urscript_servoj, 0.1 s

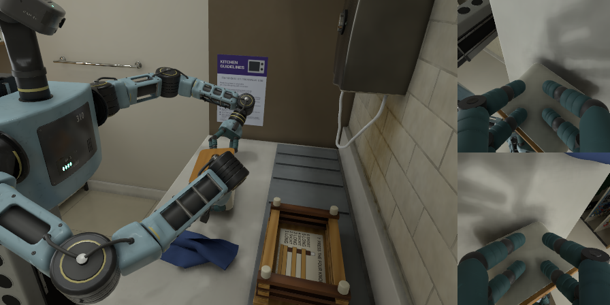R joints 65 19 -63 84 -79 84 64, 439 57 79, -33 58 -75, -93 -3 38, 18, tips 19 -17 131, 19 17 131, -19 16 131, -19 -18 131. L joints 97 67 -111 73 -35 98 19, 426 325 83, -35 -71 -61, 84 4 -54, 18, tips 19 17 131, 19 -17 131, -19 -15 131, -19 18 131. Torso joints 695. Base. Camera 576 -615 563, -11 89 -45, 99 13 2
servoj([1.1383, 0.3374, -1.0989, 1.4625, -1.3851, 1.4693, 1.1110]) # right
rq_move(214) # right
set_thumb([0.019, -0.017, 0.131]) # right
set_index([0.019, 0.017, 0.131]) # right
set_middle([-0.019, 0.016, 0.131]) # right
set_ring([-0.019, -0.018, 0.131]) # right
servoj([1.6897, 1.1617, -1.9444, 1.2739, -0.6133, 1.7067, 0.3229]) # left
rq_move(214) # left
set_thumb([0.019, 0.017, 0.131]) # left
set_index([0.019, -0.017, 0.131]) # left
set_middle([-0.019, -0.015, 0.131]) # left
set_ring([-0.019, 0.018, 0.131]) # left
set_torso([0.695])
set_base([0.000, 0.000, 0.0000])

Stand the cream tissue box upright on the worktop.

servoj([1.1324, 0.2853, -1.1081, 1.3590, -1.3298, 1.5089, 1.1437]) # right
set_middle([-0.019, 0.019, 0.133]) # right
set_ring([-0.019, -0.017, 0.131]) # right
servoj([1.6321, 1.0229, -1.9970, 1.1145, -0.5257, 1.7928, 0.3012]) # left
set_middle([-0.019, -0.020, 0.132]) # left
set_ring([-0.019, 0.016, 0.132]) # left
set_base([0.000, 0.000, 0.0002])
